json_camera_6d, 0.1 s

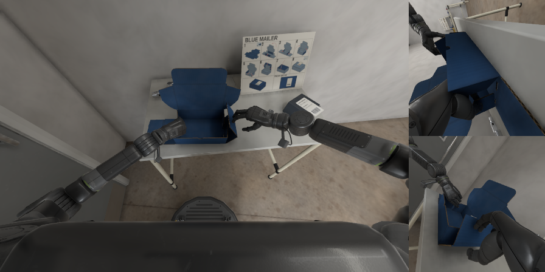R 159 -51 610, -46 24 86, -74 -64 -21, 47, tips 15 17 125, 23 78 125, 6 80 125, -10 40 66, -21 39 60. L -128 -66 685, -10 -54 84, -100 7 -7, 0, tips 15 -40 124, 17 -52 125, 7 -45 62, -10 -43 56, -22 -41 51. Base. Head 0 55. Camera 588, 0 -54 -84
{"right": {"position": [0.159, -0.051, 0.610], "rotation": [-0.495, 0.730, -0.471, -0.739, -0.639, -0.213], "gripper": 0.047, "thumb": [0.015, 0.017, 0.125], "index": [0.023, 0.078, 0.125], "middle": [0.006, 0.080, 0.125], "ring": [-0.010, 0.040, 0.066], "little": [-0.021, 0.039, 0.060]}, "left": {"position": [-0.128, -0.066, 0.685], "rotation": [0.018, 0.841, 0.541, -0.995, 0.067, -0.072], "gripper": 0.000, "thumb": [0.015, -0.040, 0.124], "index": [0.017, -0.052, 0.125], "middle": [0.007, -0.045, 0.062], "ring": [-0.010, -0.043, 0.056], "little": [-0.022, -0.041, 0.051]}, "base": [0.000, 0.000, 0.000], "head": [-0.001, 0.959]}

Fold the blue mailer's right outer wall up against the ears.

{"right": {"position": [0.137, -0.054, 0.610], "rotation": [-0.426, 0.762, -0.488, -0.755, -0.596, -0.272], "gripper": 0.050, "thumb": [0.015, 0.014, 0.124], "index": [0.023, 0.079, 0.125], "middle": [0.006, 0.079, 0.125], "ring": [-0.010, 0.040, 0.066], "little": [-0.021, 0.039, 0.059]}, "left": {"position": [-0.130, -0.062, 0.691], "rotation": [0.013, 0.840, 0.543, -0.995, 0.065, -0.077], "gripper": 0.000, "thumb": [0.019, -0.060, 0.116], "index": [0.021, -0.032, 0.116], "middle": [0.007, -0.045, 0.062], "ring": [-0.010, -0.043, 0.056], "little": [-0.021, -0.041, 0.052]}, "base": [0.000, 0.000, 0.000], "head": [-0.001, 0.959]}
